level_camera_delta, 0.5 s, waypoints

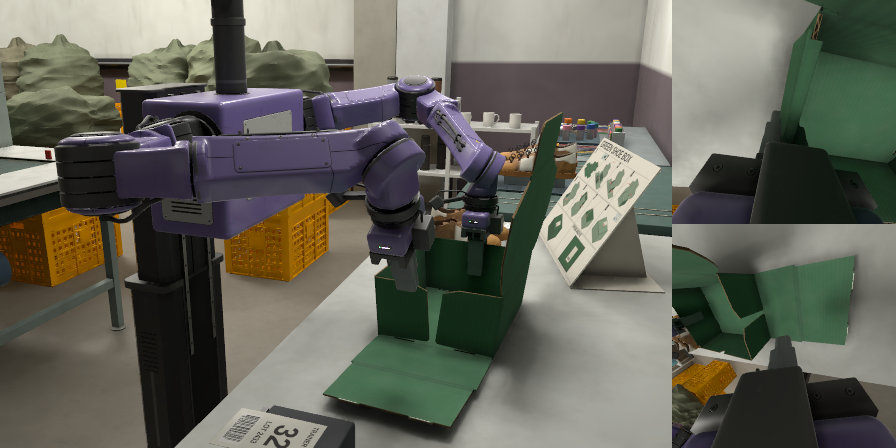R 98 323 828, 19 90 39, -38 43 -82, 0. L 285 445 1211, -1 100 -3, -43 -3 -90, 13. Base. Camera 508, 0 28 96, 100 1 0

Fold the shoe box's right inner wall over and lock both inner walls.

R460538416539501482500 L507502514474500512487 B500500500
